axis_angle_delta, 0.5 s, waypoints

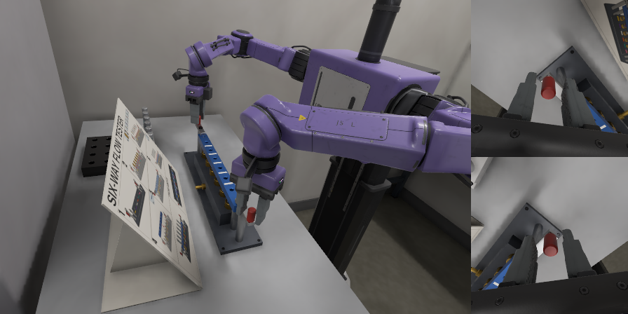R 468 -276 140, 0 0 -100, -67 -74 0, 36. L 508 212 141, 0 0 -100, 54 -84 0, 36. Base. Camera 749 561 534, -40 -75 -53, -90 42 10

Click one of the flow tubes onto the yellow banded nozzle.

right position: 1.3 -1.4 3.7; rotation: -0.01 -0.07 -1.00 3.8
left position: -0.4 0.6 4.9; rotation: 0.00 0.00 1.00 4.8
base: 0.0 0.0 0.0
